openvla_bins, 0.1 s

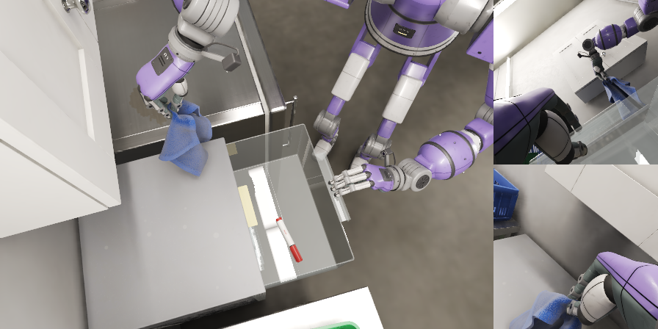R -150 -105 700, -4 41 91, -89 40 -22, 0, tips 15 37 124, 21 50 125, 4 47 125, -12 47 122. L 220 52 898, -92 35 20, 31 28 91, 19, tips 15 -30 124, 20 -64 125, 4 -64 124, -12 -63 122. Camera 865, -5 -36 -93

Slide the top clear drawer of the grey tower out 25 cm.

128 128 128 128 128 128 0 128 128 128 128 128 128 128 128 128 128 128 128 136 126 128 128 128 128 10 128 128 128 128 128 128 128 128 128 128 128 128
